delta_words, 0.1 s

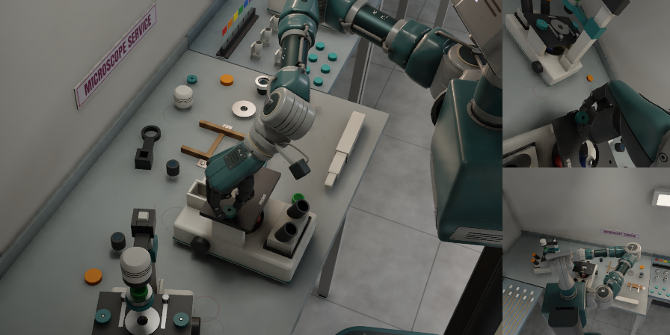R 8 1034 849, -1 100 1, -93 -1 -36, 8, tips 12 30 125, 21 61 126, 6 45 69, -10 42 61, -22 41 55. Base. Camera 1186, 4 73 68, 100 -5 0

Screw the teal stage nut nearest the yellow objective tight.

R right 0 close 8t510519494i498482493m500500499r500500500l500500500 B500500500
